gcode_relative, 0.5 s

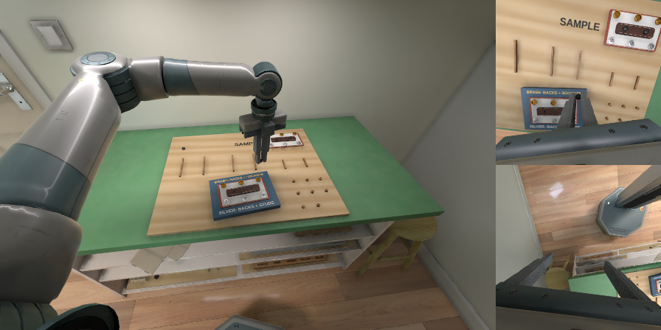R 347 -493 319, 0 0 -100, 0 100 0, 128. L 618 80 99, 1 0 -100, 58 -82 1, 12. Base. Head 12 44. Camera 134 16 544, 70 16 -70, 22 -98 0

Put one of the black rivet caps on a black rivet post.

T2 G91 G1 X-67.3 Y9.5 Z-6.6 A0.0 B0.0 C0.0 S0.0
